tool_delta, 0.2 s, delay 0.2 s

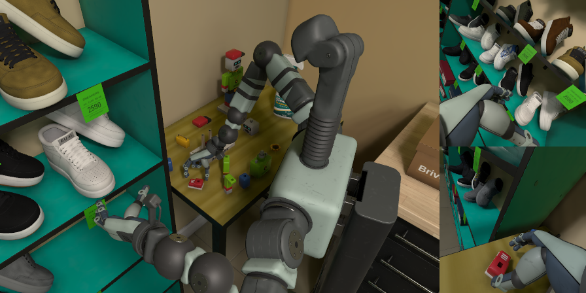R -76 939 900, -9 93 -36, -97 0 25, 61, tips 12 2 105, 20 76 106, 5 76 105, -8 34 55. L -191 550 465, -16 12 98, 94 -30 19, 81, tips 13 10 103, 18 -89 104, 3 -89 105, -11 -90 102. Base. Camera 986, 1 66 75, 100 -1 0

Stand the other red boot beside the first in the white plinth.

R496501515500500500501t500500500i500500500m500500500r500500500 L500500500500500500500 B500500500
